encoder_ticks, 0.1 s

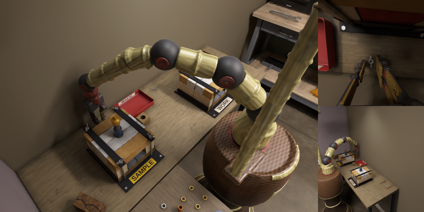R joints -34 50 21 55 0 54 23, 664 424 36, 0 0 -100, -20 98 0, 30. Torso joints 276. Base. Camera -110 685 981, 50 -45 -74, -67 -74 0
1663,2613,2285,2677,2045,2659,2305,30,276,0,0,2048

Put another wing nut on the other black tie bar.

1663,2623,2288,2673,2045,2649,2305,30,276,0,0,2048
